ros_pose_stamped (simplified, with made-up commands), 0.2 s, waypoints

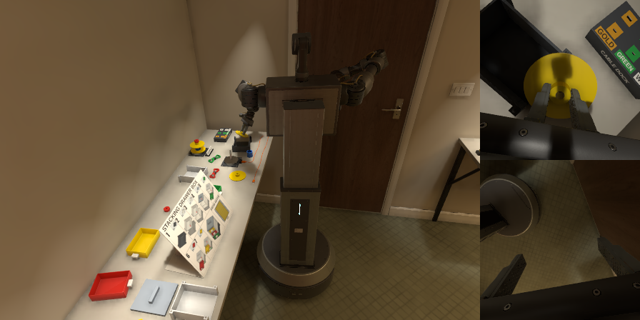R 406 -241 229, 0 0 -100, 93 -36 0, 110. L 558 388 72, -23 41 -89, 86 51 1, 29. Base. Camera -1347 114 1068, 83 14 -54, 11 -99 -8
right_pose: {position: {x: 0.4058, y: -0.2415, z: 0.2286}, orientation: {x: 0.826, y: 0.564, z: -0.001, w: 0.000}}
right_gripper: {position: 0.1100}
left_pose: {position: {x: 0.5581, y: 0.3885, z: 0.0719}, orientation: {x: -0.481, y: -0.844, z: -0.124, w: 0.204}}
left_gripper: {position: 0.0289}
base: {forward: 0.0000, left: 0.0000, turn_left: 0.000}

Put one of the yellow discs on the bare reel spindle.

right_pose: {position: {x: 0.4050, y: -0.2417, z: 0.2287}, orientation: {x: 0.827, y: 0.563, z: 0.001, w: -0.003}}
left_pose: {position: {x: 0.5476, y: 0.3920, z: 0.1007}, orientation: {x: -0.487, y: -0.860, z: -0.078, w: 0.132}}
left_gripper: {position: 0.0000}
base: {forward: 0.0000, left: 0.0000, turn_left: -0.001}
